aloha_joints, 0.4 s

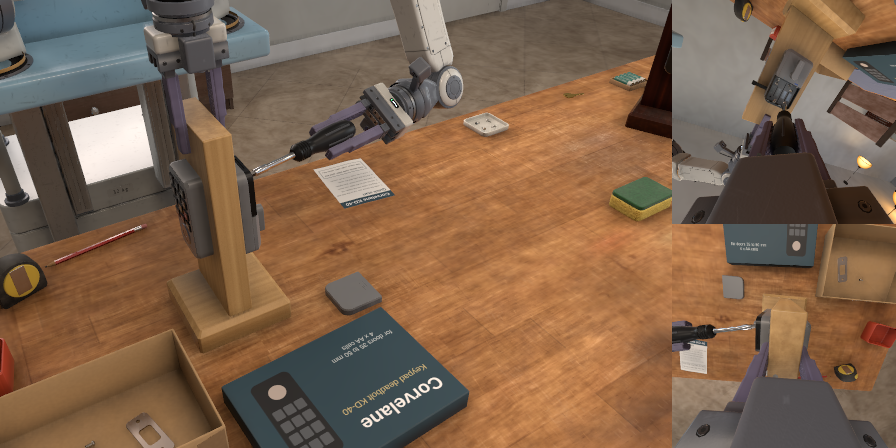R joints -24 30 88 0 62 24, 711 8 285, 1 0 -100, 0 -100 0, 35. L joints 34 62 98 69 96 52, 696 191 220, 20 -98 -2, 82 18 -54, 29. Torso joints 726. Camera 1365 -194 649, -69 41 -60, 52 86 -1
[0.586, 1.090, 1.702, 1.202, 1.679, 0.901, 0.36, -0.422, 0.528, 1.527, -0.003, 1.079, 0.427, 0.44, 0.726]

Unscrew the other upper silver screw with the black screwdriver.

[0.578, 1.091, 1.706, 1.213, 1.697, 2.085, 0.24, -0.426, 0.537, 1.537, -0.002, 1.068, 0.425, 0.31, 0.726]
